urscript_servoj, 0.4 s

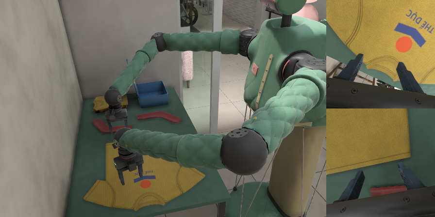R joints 89 39 -106 91 88 -73 -37, 848 -199 91, 0 0 -100, 100 -1 0, 72. L joints 92 40 -110 96 89 -71 -17, 815 196 103, 0 0 -100, -96 -29 0, 72. Torso joints 705. Base. Camera 791 1054 923, -13 -85 -50, -98 19 -7
servoj([1.5461, 0.6772, -1.8481, 1.5804, 1.5430, -1.2699, -0.6516]) # right
rq_move(88) # right
servoj([1.6102, 0.7046, -1.9192, 1.6809, 1.5553, -1.2379, -0.3001]) # left
rq_move(88) # left
set_torso([0.705])
set_base([0.000, 0.000, 0.0000])

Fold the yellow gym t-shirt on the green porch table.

servoj([1.5308, 0.6730, -1.8486, 1.5710, 1.5340, -1.2602, -0.6539]) # right
rq_move(95) # right
servoj([1.5890, 0.7027, -1.9189, 1.6493, 1.5506, -1.2269, -0.3922]) # left
rq_move(95) # left
set_base([0.000, 0.000, 0.0003])
